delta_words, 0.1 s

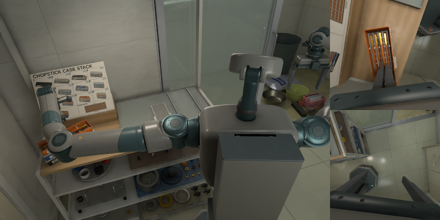R 648 672 988, 0 100 0, 100 0 -8, 128. L -596 826 903, 0 100 0, 64 0 -77, 4. Base. Camera 951, -4 61 79, 100 7 0

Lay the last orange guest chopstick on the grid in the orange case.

R right 0 tipaway 0 L down 12 tipaway 0 open 10 B500500500
